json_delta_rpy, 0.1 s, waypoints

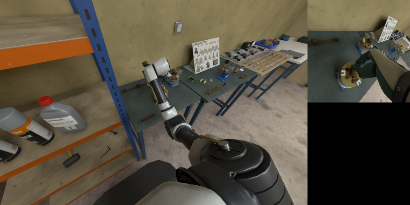R 555 -403 161, 7 5 -100, 58 -82 0, 0, tips 27 50 118, 24 54 125, 5 64 127, -10 43 56, -22 41 51. Base. Head -31 46. Camera 80 -47 611, 57 -36 -74, -52 -85 2

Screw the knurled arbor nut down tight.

{"arm": {"position": {"x": -6.3, "y": 0.0, "z": -2.7}, "rotation": {"roll": 0.1, "pitch": 0.9, "yaw": -4.1}, "thumb": {"thumb_x": -6.1, "thumb_y": 16.0, "thumb_z": -9.0}, "index": {"index_x": -4.0, "index_y": -17.0, "index_z": -8.0}, "middle": {"middle_x": 0.0, "middle_y": -23.0, "middle_z": -11.0}, "ring": {"ring_x": -0.1, "ring_y": 0.2, "ring_z": -0.2}, "little": {"little_x": 0.7, "little_y": -1.0, "little_z": 0.8}}, "base": {"forward": 0.0, "left": 0.2, "turn_left": 0.0}, "head": {"pan": 0.6, "tilt": 0.2}}
